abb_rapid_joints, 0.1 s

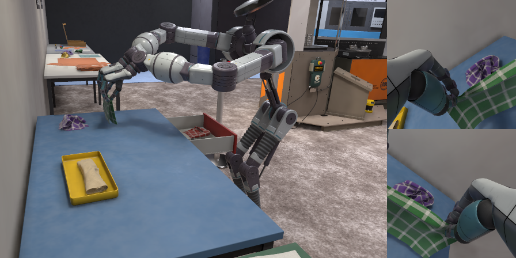R joints 125 31 -111 85 46 -55 75, 955 -121 1013, 25 -10 -96, 97 -1 25, 0, tips 20 47 154, 29 64 155, 6 61 154. L joints 103 31 -78 84 36 -64 59, 960 91 1012, 24 1 -97, -97 0 -24, 0, tips 21 -52 152, 32 -66 154, 5 -65 153. Torso joints 453. Base. Camera 1183 1773 1433, -36 -87 -33, -93 37 4
T_ROB_R: MoveAbsJ [125.0,31.3,-110.7,85.1,45.8,-55.1,74.8], vmax, fine, tool0;
T_ROB_R: g_MoveTo 0.0;
T_ROB_R: Set_thumb [20.4,46.6,154.1];
T_ROB_R: Set_index [28.8,63.7,155.1];
T_ROB_R: Set_middle [6.0,60.8,153.8];
T_ROB_L: MoveAbsJ [103.5,31.2,-77.5,83.6,36.4,-64.4,59.3], vmax, fine, tool0;
T_ROB_L: g_MoveTo 0.0;
T_ROB_L: Set_thumb [21.4,-51.5,151.6];
T_ROB_L: Set_index [31.7,-66.0,153.6];
T_ROB_L: Set_middle [5.0,-65.4,153.0];
Set_torso [452.8];
Set_base [0.0,0.0,0.0];

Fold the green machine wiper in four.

T_ROB_R: MoveAbsJ [124.4,31.9,-110.8,86.8,42.7,-55.5,77.2], vmax, fine, tool0;
T_ROB_R: Set_thumb [25.1,82.1,139.0];
T_ROB_R: Set_index [28.6,39.1,144.5];
T_ROB_R: Set_middle [6.8,52.6,149.3];
T_ROB_L: MoveAbsJ [102.6,31.9,-77.6,85.3,34.0,-64.1,61.0], vmax, fine, tool0;
T_ROB_L: Set_thumb [24.7,-76.4,140.3];
T_ROB_L: Set_index [29.2,-48.9,145.8];
T_ROB_L: Set_middle [6.3,-58.2,149.4];
Set_base [-0.1,0.0,0.0];
